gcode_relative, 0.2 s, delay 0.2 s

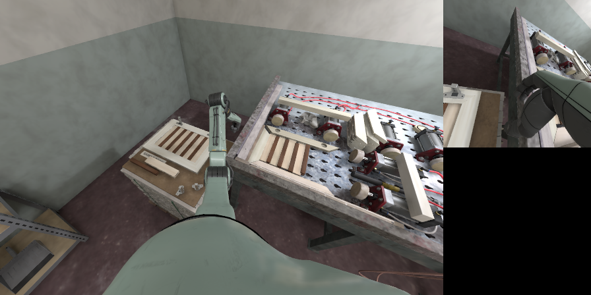R 720 -224 898, -6 16 -98, 33 -93 -17, 65, tips 20 14 149, 31 98 150, 8 98 150, -14 48 79. Base. Head -15 50. Camera 105 -20 1520, 62 -17 -77, -26 -97 0

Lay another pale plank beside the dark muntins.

G91 G1 X3.6 Y54.8 Z-7.0 A-0.8 B-0.3 C4.6 S64.9
